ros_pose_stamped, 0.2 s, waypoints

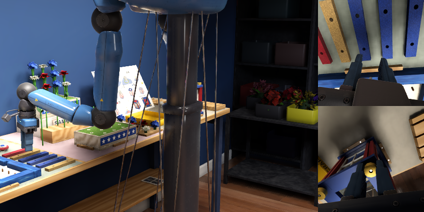R 361 -780 1038, 0 1 -100, -34 -94 0, 22. L 387 365 906, 5 3 -100, -94 33 -4, 33. Base. Camera -988 1433 1425, 55 -81 -21, -82 -57 0
right_pose: {position: {x: 0.3611, y: -0.7797, z: 1.0380}, orientation: {x: -0.985, y: 0.173, z: 0.001, w: 0.002}}
right_gripper: {position: 0.0222}
left_pose: {position: {x: 0.3871, y: 0.3649, z: 0.9062}, orientation: {x: -0.578, y: 0.816, z: -0.004, w: 0.029}}
left_gripper: {position: 0.0333}
base: {forward: 0.0000, left: 0.0000, turn_left: 0.000}

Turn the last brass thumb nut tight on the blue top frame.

right_pose: {position: {x: 0.3621, y: -0.7795, z: 1.0387}, orientation: {x: -0.985, y: 0.173, z: 0.001, w: 0.002}}
right_gripper: {position: 0.0372}
left_pose: {position: {x: 0.3874, y: 0.3651, z: 0.9060}, orientation: {x: -0.578, y: 0.816, z: -0.004, w: 0.029}}
base: {forward: 0.0000, left: -0.0002, turn_left: 0.000}
